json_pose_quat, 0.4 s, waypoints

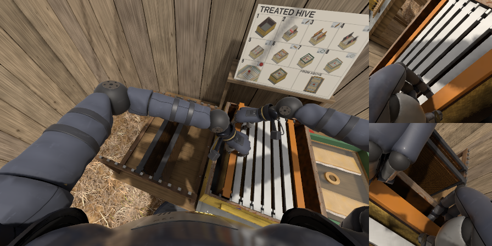R 476 -257 279, 14 -5 -99, 36 93 0, 8, tips 16 31 124, 16 64 125, 7 45 62, -10 43 56, -22 41 51. L 347 -206 279, 14 -5 -99, 35 94 0, 8, tips 15 -31 124, 15 -64 125, 7 -45 63, -10 -43 56, -22 -42 51. Base. Head 0 54. Camera 125 -1 806, 58 0 -81, 0 -100 0
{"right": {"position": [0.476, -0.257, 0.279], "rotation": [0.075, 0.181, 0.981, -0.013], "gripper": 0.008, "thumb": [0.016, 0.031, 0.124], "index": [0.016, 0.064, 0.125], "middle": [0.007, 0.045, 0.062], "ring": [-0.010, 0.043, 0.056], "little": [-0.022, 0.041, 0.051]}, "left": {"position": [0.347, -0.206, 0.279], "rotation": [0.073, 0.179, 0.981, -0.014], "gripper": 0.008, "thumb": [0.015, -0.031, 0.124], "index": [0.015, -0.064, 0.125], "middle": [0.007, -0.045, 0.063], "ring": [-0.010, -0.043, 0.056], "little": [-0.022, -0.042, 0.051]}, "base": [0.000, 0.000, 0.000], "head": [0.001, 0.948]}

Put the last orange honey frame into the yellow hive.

{"right": {"position": [0.473, -0.255, 0.264], "rotation": [0.075, 0.177, 0.981, -0.012], "gripper": 0.000, "thumb": [0.022, 0.072, 0.102], "index": [0.023, 0.024, 0.102], "middle": [0.007, 0.044, 0.063], "ring": [-0.010, 0.043, 0.055], "little": [-0.021, 0.041, 0.051]}, "left": {"position": [0.344, -0.207, 0.266], "rotation": [0.072, 0.174, 0.982, -0.014], "gripper": 0.000, "thumb": [0.019, -0.072, 0.102], "index": [0.024, -0.022, 0.100], "ring": [-0.011, -0.042, 0.056], "little": [-0.021, -0.042, 0.051]}}
